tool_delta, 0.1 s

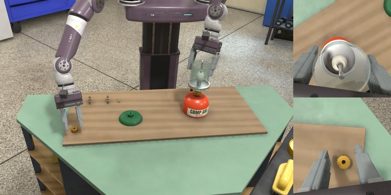R -259 656 780, 16 91 -39, -93 0 -36, 42. L 222 491 931, -21 94 -28, -81 0 59, 79. Base. Camera 711, 1 56 83, 100 -3 0

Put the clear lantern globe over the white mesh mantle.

L499500503500500500490 B500500500
